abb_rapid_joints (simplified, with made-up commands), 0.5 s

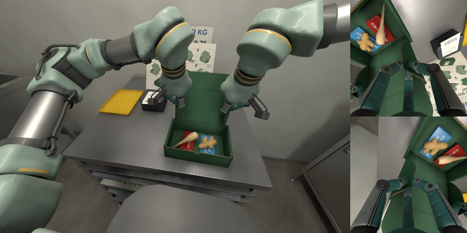R joints 139 23 -120 115 -97 75 152, 486 -90 1033, 41 0 -91, 0 100 0, 0, tips 0 -9 145, 2 6 145, -6 2 146. L joints 103 26 -73 114 -143 132 128, 487 84 1033, 40 0 -92, 0 100 0, 0, tips 0 9 146, 3 -5 145, -6 -3 145. Torso joints 260. Base. Head 11 41. Camera 109 17 1303, 73 15 -66, 20 -98 0
T_ROB_R: MoveAbsJ [138.8,22.8,-120.4,114.9,-97.1,74.5,151.9], v10, fine, tool0;
T_ROB_R: g_MoveTo 0.0;
T_ROB_R: Set_thumb [0.0,-9.1,145.4];
T_ROB_R: Set_index [2.2,5.5,144.7];
T_ROB_R: Set_middle [-6.5,1.6,145.9];
T_ROB_L: MoveAbsJ [103.0,26.1,-73.5,114.4,-142.5,131.7,128.0], v10, fine, tool0;
T_ROB_L: g_MoveTo 0.0;
T_ROB_L: Set_thumb [0.0,8.5,146.1];
T_ROB_L: Set_index [3.1,-5.3,145.4];
T_ROB_L: Set_middle [-6.1,-2.7,145.5];
Set_torso [259.7];
Set_base [0.0,0.0,0.0];
Set_head [11.4,41.4];

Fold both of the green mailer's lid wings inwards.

T_ROB_R: MoveAbsJ [138.6,25.8,-120.1,116.2,-96.5,72.6,146.0], v30, fine, tool0;
T_ROB_R: g_MoveTo 7.5;
T_ROB_R: Set_thumb [0.0,-0.6,140.9];
T_ROB_R: Set_index [-7.4,-0.9,137.7];
T_ROB_R: Set_middle [4.0,-3.9,138.4];
T_ROB_L: MoveAbsJ [101.8,28.6,-71.5,115.6,-140.2,128.9,123.3], v20, fine, tool0;
T_ROB_L: g_MoveTo 8.2;
T_ROB_L: Set_thumb [0.0,0.5,141.1];
T_ROB_L: Set_index [-6.9,1.2,137.9];
T_ROB_L: Set_middle [4.3,2.8,138.0];
Set_base [-0.1,0.2,0.0];
